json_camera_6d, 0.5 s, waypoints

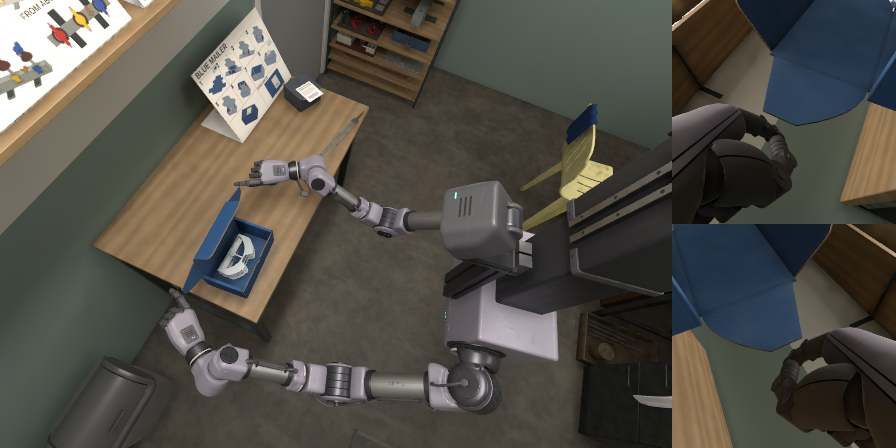R -286 -149 1135, -85 2 53, -52 15 -84, 0, tips 33 78 94, 26 110 122, 5 40 64, -11 38 59, -27 37 54. L -451 248 933, -79 -12 60, 6 96 28, 0, tips 33 -78 94, 26 -110 121, 5 -40 64, -11 -37 59, -27 -37 54. Base. Camera 1940, 10 -42 -90
{"right": {"position": [-0.286, -0.149, 1.135], "rotation": [0.093, 0.989, 0.117, -0.522, 0.149, -0.840], "gripper": 0.000, "thumb": [0.033, 0.078, 0.094], "index": [0.026, 0.110, 0.122], "middle": [0.005, 0.040, 0.064], "ring": [-0.011, 0.038, 0.059], "little": [-0.027, 0.037, 0.054]}, "left": {"position": [-0.451, 0.248, 0.933], "rotation": [0.613, -0.257, 0.747, 0.064, 0.959, 0.278], "gripper": 0.000, "thumb": [0.033, -0.078, 0.094], "index": [0.026, -0.110, 0.121], "middle": [0.005, -0.040, 0.064], "ring": [-0.011, -0.037, 0.059], "little": [-0.027, -0.037, 0.054]}, "base": [0.000, 0.000, 0.000]}

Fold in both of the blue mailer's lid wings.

{"right": {"position": [-0.276, -0.132, 1.128], "rotation": [0.116, 0.986, 0.122, -0.509, 0.164, -0.845], "gripper": 0.000, "thumb": [0.033, 0.078, 0.094], "index": [0.026, 0.110, 0.122], "middle": [0.005, 0.040, 0.064], "ring": [-0.011, 0.038, 0.059], "little": [-0.027, 0.037, 0.054]}, "left": {"position": [-0.426, 0.248, 0.936], "rotation": [0.599, -0.274, 0.752, 0.083, 0.956, 0.282], "gripper": 0.000, "thumb": [0.033, -0.078, 0.094], "index": [0.026, -0.110, 0.121], "middle": [0.005, -0.040, 0.064], "ring": [-0.011, -0.037, 0.059], "little": [-0.027, -0.037, 0.054]}, "base": [0.000, 0.000, 0.000]}
